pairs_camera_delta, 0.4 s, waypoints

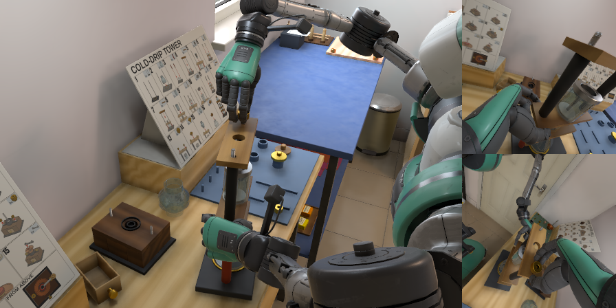R 25 -87 866, -5 83 56, -35 51 -79, 30, tips 15 25 125, 24 69 125, 6 69 125, -10 40 66, -22 39 59. L -7 137 848, 11 -2 99, 99 12 -10, 35, tips 14 -12 125, 17 -78 126, 6 -45 62, -10 -43 56, -22 -42 51. Base. Camera 1565, 4 -83 -55

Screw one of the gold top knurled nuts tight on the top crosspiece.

R: position x=-1 y=+1 z=-1 rotation rx=+1.9 ry=-38.7 rz=-25.5 grip=+1 thumb thumb_x=+0 thumb_y=+0 thumb_z=+0 index index_x=+0 index_y=+0 index_z=+0 middle middle_x=+0 middle_y=+0 middle_z=+0 ring ring_x=+0 ring_y=+0 ring_z=-1 little little_x=+0 little_y=+1 little_z=+0 | L: position x=+0 y=+0 z=+0 rotation rx=+0.0 ry=+0.2 rz=+0.3 grip=-15 thumb thumb_x=+3 thumb_y=-33 thumb_z=-7 index index_x=+2 index_y=+33 index_z=-9 middle middle_x=+0 middle_y=+0 middle_z=+0 ring ring_x=+0 ring_y=+1 ring_z=+0 little little_x=+0 little_y=+0 little_z=+0 | base forward=+0 left=+0 turn_left=+0.0
